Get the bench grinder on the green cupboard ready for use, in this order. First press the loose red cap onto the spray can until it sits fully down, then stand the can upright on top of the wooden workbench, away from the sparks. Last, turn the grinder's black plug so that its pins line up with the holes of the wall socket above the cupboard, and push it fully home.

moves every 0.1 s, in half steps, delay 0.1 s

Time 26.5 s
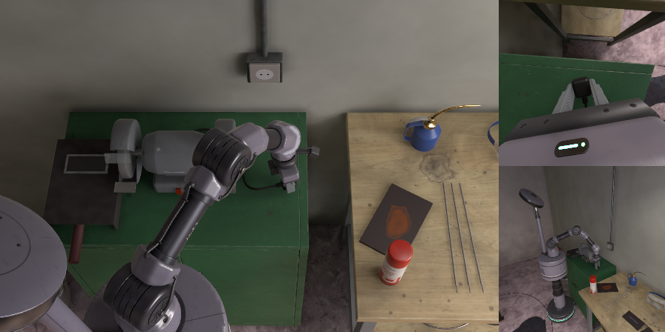C562 R512928469508600502527500404035e474803422

R500470500
R501486502
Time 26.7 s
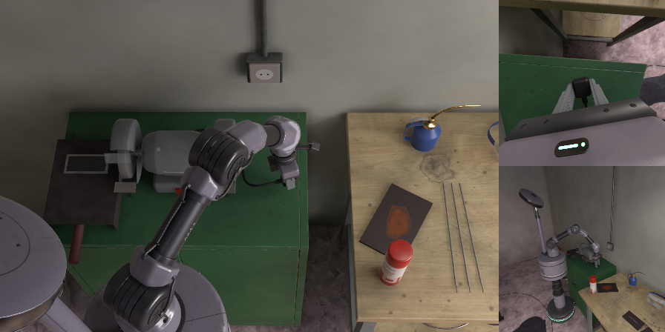C562 R512922469508600502527500404035e473799421

hold
hold
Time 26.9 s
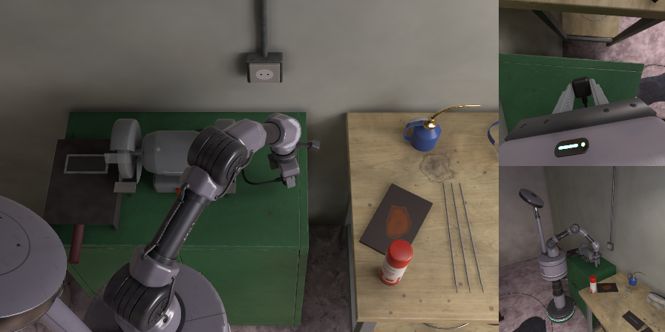C562 R512921469507600502527500404035e473798420

hold
R503498501504498498500
R503494503505494496500
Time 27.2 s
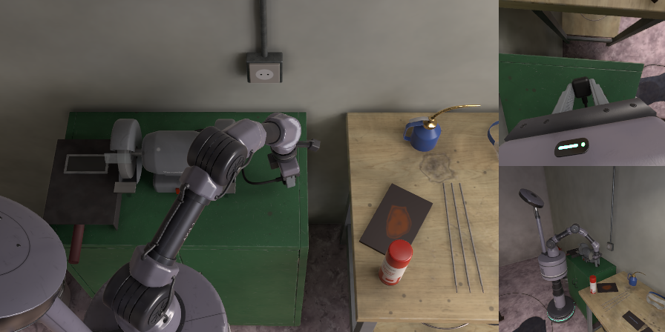C562 R512921469507600502527500404035e473798420

R507488506509490491500
R511484510514488487500
